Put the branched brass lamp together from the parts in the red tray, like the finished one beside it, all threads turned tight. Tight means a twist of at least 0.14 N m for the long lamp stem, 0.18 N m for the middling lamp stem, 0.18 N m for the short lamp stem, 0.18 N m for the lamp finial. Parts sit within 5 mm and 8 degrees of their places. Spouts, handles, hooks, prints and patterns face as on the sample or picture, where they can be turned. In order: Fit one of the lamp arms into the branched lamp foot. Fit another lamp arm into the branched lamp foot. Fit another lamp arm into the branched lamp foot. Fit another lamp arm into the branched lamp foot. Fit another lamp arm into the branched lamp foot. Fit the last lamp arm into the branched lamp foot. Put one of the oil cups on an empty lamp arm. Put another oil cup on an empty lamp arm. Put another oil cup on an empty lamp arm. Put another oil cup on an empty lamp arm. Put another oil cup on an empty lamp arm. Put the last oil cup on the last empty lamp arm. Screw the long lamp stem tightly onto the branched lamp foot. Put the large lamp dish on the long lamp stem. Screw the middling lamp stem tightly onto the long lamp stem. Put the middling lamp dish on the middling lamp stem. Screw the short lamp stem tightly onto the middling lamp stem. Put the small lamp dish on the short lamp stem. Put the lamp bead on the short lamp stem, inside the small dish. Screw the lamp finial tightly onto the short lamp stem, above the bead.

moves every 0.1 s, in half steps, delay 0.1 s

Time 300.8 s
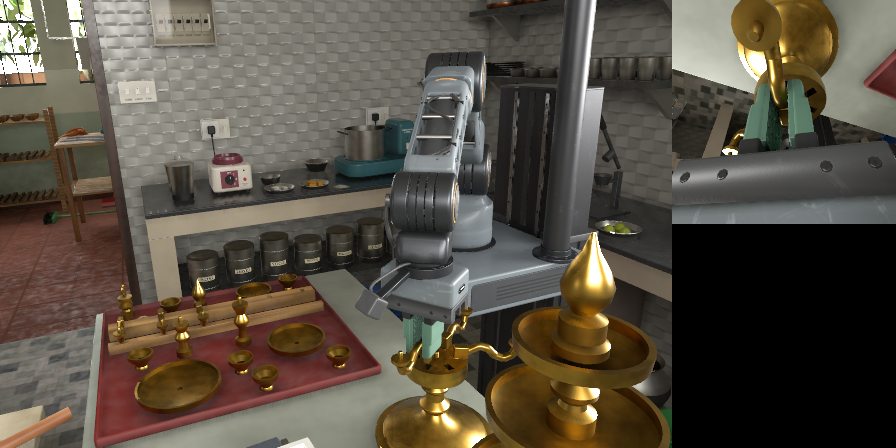C517 R523592400502600502418500557011e547513475

R501508498
R500510500
R499510502
R499510502
R498510499
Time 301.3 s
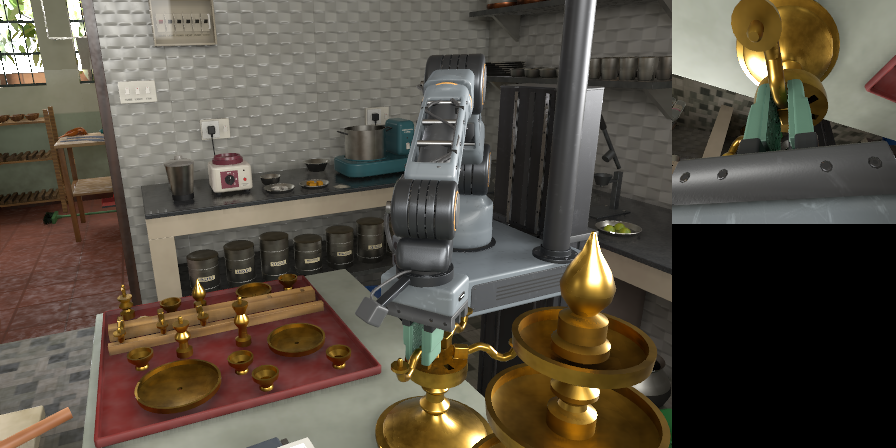C517 R523594400501600502418500557011e547514474

R498510499
R498510499
R500510500
R500510500
R500510500
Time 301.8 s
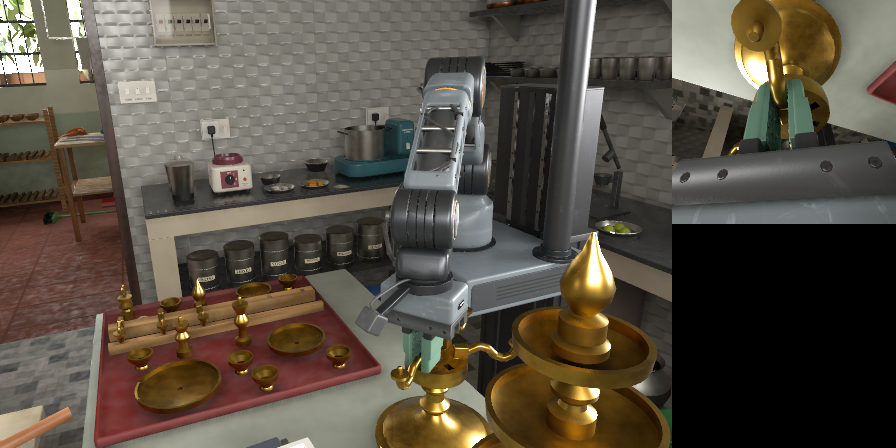C517 R523597400501600502418500557011e546515474

R498510499
R498508499
hold
hold
R500500500
hold
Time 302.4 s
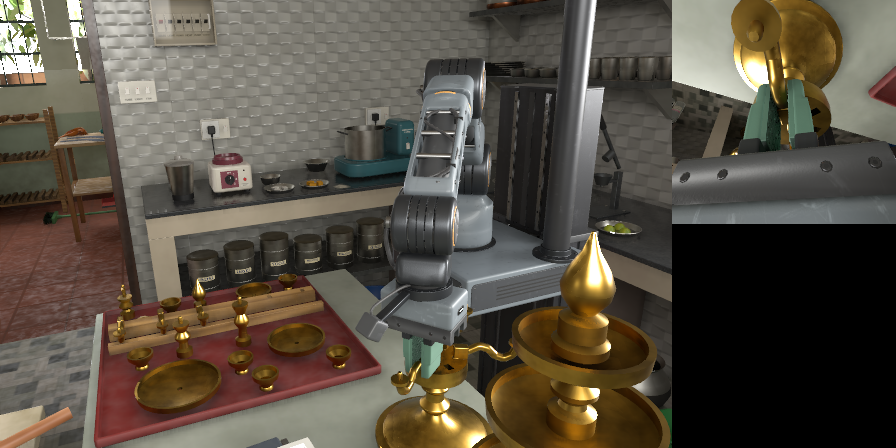C517 R523598400501600502418500557011e546515473

hold
hold
R498500499500500500510
R498500499500500500508
hold
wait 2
